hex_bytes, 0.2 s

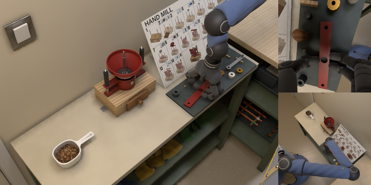R 260 1082 885, -7 100 7, 76 10 -64, 23, tips 0 -24 157, 15 22 159, -15 22 159. Base. Camera 1095, 0 78 63, 100 0 0

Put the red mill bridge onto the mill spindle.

800800800800800800F1C8008187FB8007F18048007EB802800800800
